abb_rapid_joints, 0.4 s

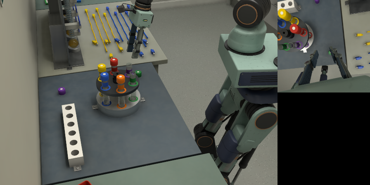R joints 35 23 16 124 7 24 -47, 454 -117 155, 22 8 -97, 34 -94 -1, 47. Torso joints 421. Camera 462 1125 853, -2 -80 -59, -100 3 -1
MoveAbsJ [35.3,22.5,16.2,124.0,6.8,24.5,-46.8], vmax, fine, tool0;
g_MoveTo 47.5;
Set_torso [420.6];

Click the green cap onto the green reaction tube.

MoveAbsJ [25.2,33.7,4.1,119.0,-1.5,25.5,-34.9], vmax, fine, tool0;
